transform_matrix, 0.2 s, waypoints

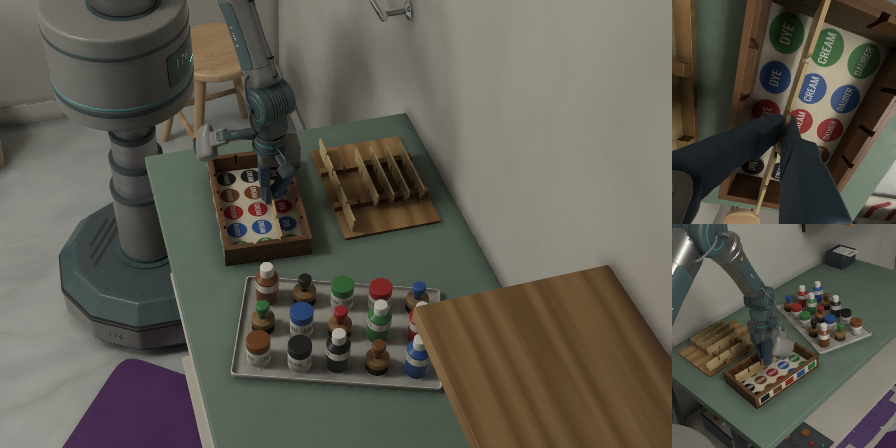R 493 -356 47, -2 0 -100, -89 -46 2, 3. Base. Camera 953 -1713 1432, -16 68 -72, 96 26 4
matrix: 0.464 -0.886 -0.022 0.493 -0.886 -0.464 0.005 -0.356 -0.014 0.017 -1.000 0.047; gripper: 0.003
base: 0.000 0.000 0.000

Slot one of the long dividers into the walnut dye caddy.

matrix: 0.463 -0.886 -0.016 0.492 -0.886 -0.463 -0.008 -0.355 0.000 0.018 -1.000 0.038; gripper: 0.000
